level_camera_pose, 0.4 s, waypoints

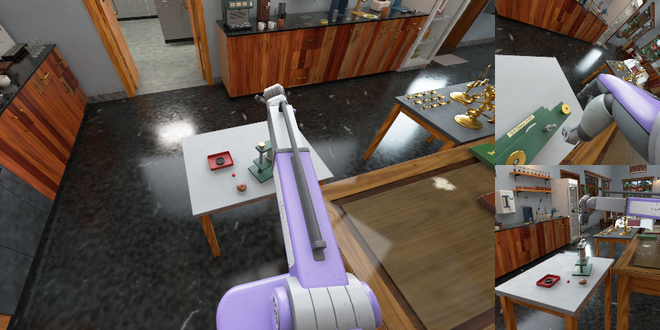R 159 605 792, 0 100 0, 63 0 78, 39, tips 15 7 122, 15 88 122, 6 36 87, -8 31 78, -18 32 70. Base. Head -12 49. Camera 920, 0 75 66, 100 0 0
R540651448500600500563500578039t500500500i500500500m500500500r500500500l500500500 B500500500 E500500

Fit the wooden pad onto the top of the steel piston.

R523656434499600500523500597040l500500501
